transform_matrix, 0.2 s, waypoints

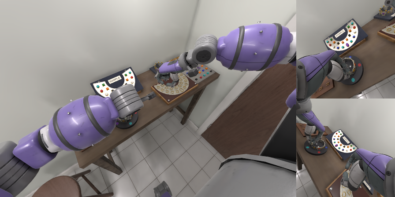R 420 -319 127, 0 0 -100, 90 44 0, 4, tips 18 33 106, 18 61 108, 6 44 74, -10 40 66. L 406 -105 63, -13 -1 -99, -99 -7 13, 0, tips 15 -41 124, 23 -54 125, 7 -55 125, -10 -43 56. Base. Head -34 52. Camera 149 -42 507, 51 -34 -79, -56 -83 0
right matrix: -0.437 0.899 -0.005 0.420 0.899 0.437 -0.001 -0.319 0.001 -0.005 -1.000 0.127; gripper: 0.004; thumb: 0.018 0.033 0.106; index: 0.018 0.061 0.108; middle: 0.006 0.044 0.074; ring: -0.010 0.040 0.066
left matrix: 0.071 -0.989 -0.133 0.406 -0.998 -0.070 -0.008 -0.105 -0.001 0.133 -0.991 0.063; gripper: 0.000; thumb: 0.015 -0.041 0.124; index: 0.023 -0.054 0.125; middle: 0.007 -0.055 0.125; ring: -0.010 -0.043 0.056
base: 0.000 0.000 0.000
head: -0.590 0.903

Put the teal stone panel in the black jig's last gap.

right thumb: 0.018 0.034 0.106; middle: 0.006 0.043 0.075
left matrix: 0.062 -0.990 -0.128 0.405 -0.998 -0.062 0.000 -0.105 -0.008 0.128 -0.992 0.061; thumb: 0.017 -0.055 0.119; index: 0.023 -0.049 0.123; middle: 0.006 -0.048 0.122
